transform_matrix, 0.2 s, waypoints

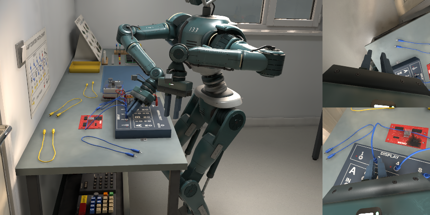R 434 106 66, 69 16 -70, 24 -97 1, 10. L 384 434 185, 12 9 -99, 57 -82 -1, 26. Base. Camera 845 1412 628, -37 -86 -36, -92 38 4
right matrix: 0.680 0.236 0.694 0.434 0.174 -0.972 0.160 0.106 0.713 0.012 -0.701 0.066; gripper: 0.010
left matrix: 0.814 0.569 0.121 0.384 0.561 -0.823 0.094 0.434 0.152 -0.009 -0.988 0.185; gripper: 0.026
base: 0.000 0.000 0.000

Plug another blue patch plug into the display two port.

right matrix: 0.685 0.237 0.689 0.433 0.175 -0.971 0.160 0.105 0.708 0.011 -0.706 0.058; gripper: 0.000
left matrix: 0.814 0.569 0.120 0.385 0.561 -0.823 0.094 0.434 0.152 -0.009 -0.988 0.185
